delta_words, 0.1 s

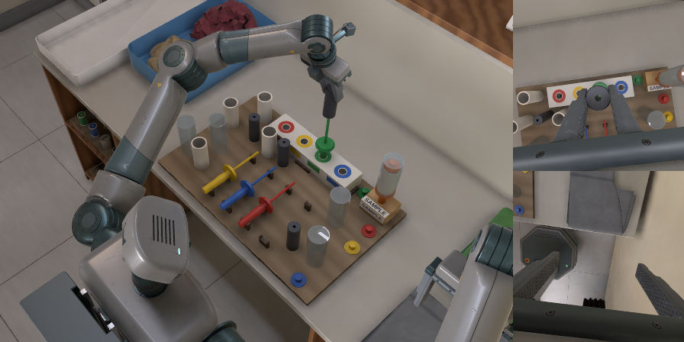R 342 984 404, 0 100 0, 68 0 -74, 128. L 199 1110 1104, 25 94 22, 68 0 -73, 34. Base. Camera 1461, 0 80 60, 100 0 0

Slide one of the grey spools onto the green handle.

R right 0 L right 2 down 7 away 7 tipaway 0 close 3 B500500500
